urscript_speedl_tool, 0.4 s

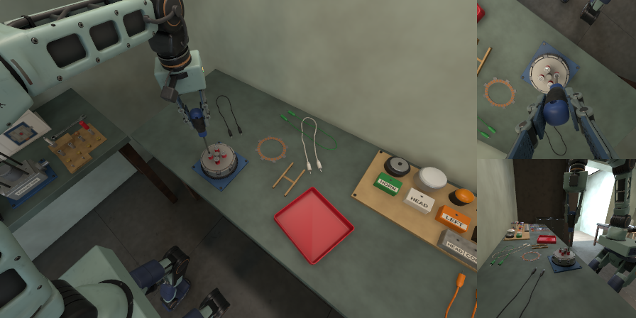R -151 435 408, -1 100 2, -99 0 -17, 31. Base. Camera 689, -7 84 53, 100 9 0

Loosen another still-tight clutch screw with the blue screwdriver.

speedl(in_tool([-0.001, 0.000, 0.008, 0.00, 0.00, 0.01]), a=5)
rq_move(253)
set_base([0.000, 0.000, 0.000])
